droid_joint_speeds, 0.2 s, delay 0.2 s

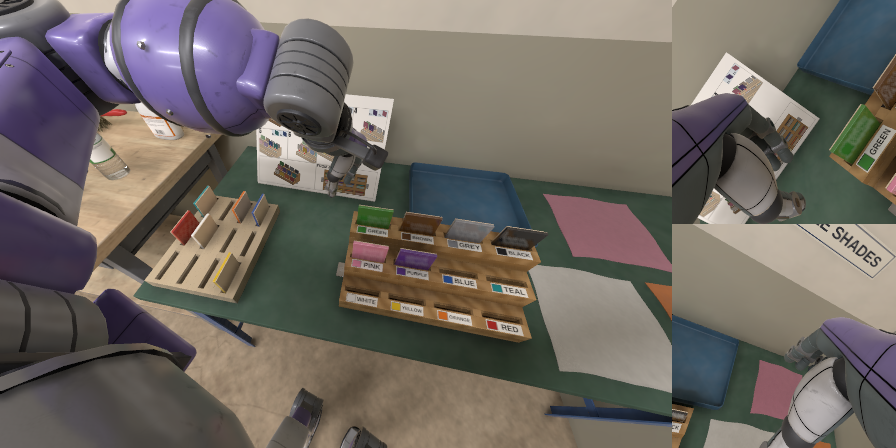R joints 132 52 -57 88 -102 108 -149, 502 -287 542, 0 0 -100, 100 0 0, 96, tips 15 -12 123, 21 106 124, 4 106 125, -13 107 122. L joints 121 57 -93 138 61 -91 74, 418 178 263, -4 19 -98, -100 4 5, 32, tips 15 -24 125, 21 -71 126, 4 -71 126, -13 -71 121. Torso joints 465. Base. Head 28 52. Camera 137 36 545, 54 29 -79, 47 -88 0

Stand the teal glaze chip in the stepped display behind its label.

[0.00, 0.00, 0.00, 0.00, 0.00, 0.00, 0.00, 0.00, 0.000, 0.000, 0.000, 0.000, 0.000, 0.000, 0.000, 0.000, 0.000, 0.000, 0.000, 0.000, -0.18, 0.90, 0.00, -0.13, 0.17, 0.87, -1.40, 0.67, 0.000, 0.000, 0.000, 0.000, 0.000, 0.000, 0.000, 0.000, 0.000, 0.000, 0.000, 0.000, 0.000, 0.000, 0.000, 0.00, 0.00, 0.00]
